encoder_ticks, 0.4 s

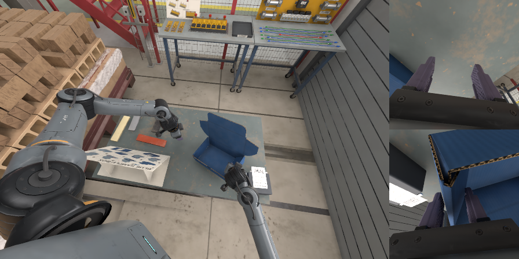R joints 22 17 -56 95 -19 -74 65, 484 -15 123, 49 4 -87, -19 98 -6, 40. L joints 48 66 -78 103 -54 -29 82, 433 369 122, 23 2 -97, 53 84 14, 68. Torso joints 627. Base. Head 41 62. Camera 208 42 892, 35 31 -88, 66 -75 0
2301,2242,1415,3131,1829,1203,2788,40,2592,2796,1159,3220,1436,1716,2984,68,627,0,0,2048,2517,2753

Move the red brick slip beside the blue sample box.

2274,2287,1489,3168,1684,1287,2689,40,2596,2882,1131,3209,1317,1772,2763,68,627,0,0,2048,2517,2753
